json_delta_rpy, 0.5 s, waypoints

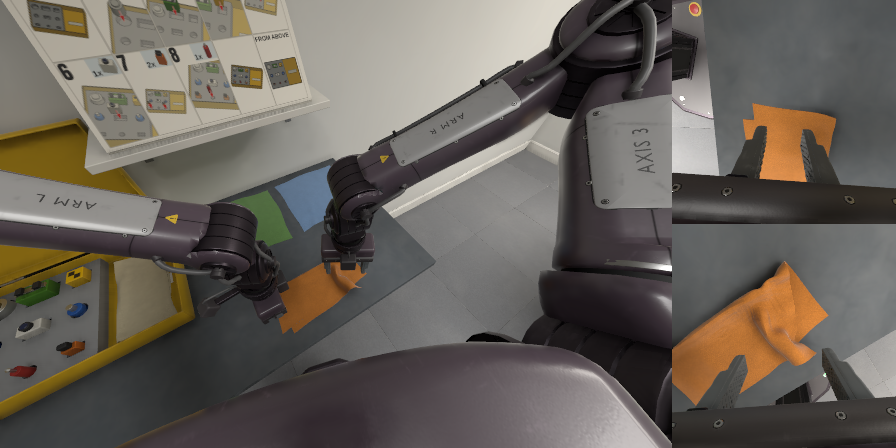R 369 -110 88, 0 0 -100, -24 -97 0, 76. L 327 72 77, 0 0 -100, 97 25 0, 34. Base. Head -15 52. Camera 128 -20 598, 59 -16 -79, -26 -97 0

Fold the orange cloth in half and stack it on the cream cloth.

{"right": {"position": {"x": -25.0, "y": -4.3, "z": -20.0}, "rotation": {"roll": 0.0, "pitch": -0.2, "yaw": 29.8}}, "left": {"position": {"x": -15.9, "y": 1.8, "z": -30.2}, "rotation": {"roll": 0.1, "pitch": 0.1, "yaw": -0.5}}, "head": {"pan": 0.1, "tilt": 0.0}}
